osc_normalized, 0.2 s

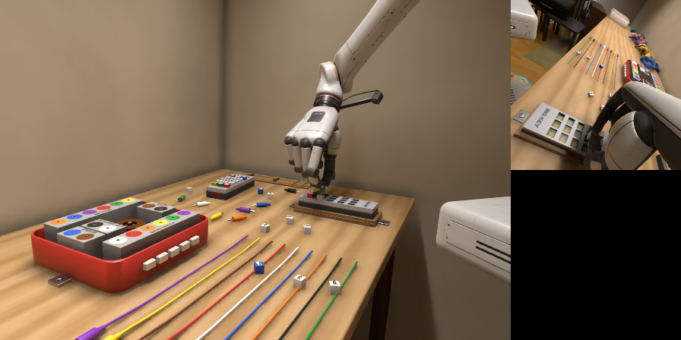R 504 207 57, -7 -5 -100, -59 80 0, 0, tips 24 50 155, 26 79 157, 10 64 89, -15 61 79, -31 59 72. Base. Camera -249 635 281, 92 -32 -21, -32 -95 3

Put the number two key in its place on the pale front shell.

[-0.011, -0.002, -0.024, 0.029, -0.109, 0.040, 1.00, 0.000, 0.000, 0.000, 0.000, 0.000, 0.000, 0.000, 0.000, 0.000, 0.000, 0.000, 0.000, 0.000, 0.000, 0.000, 0.000, 0.000, 0.000]
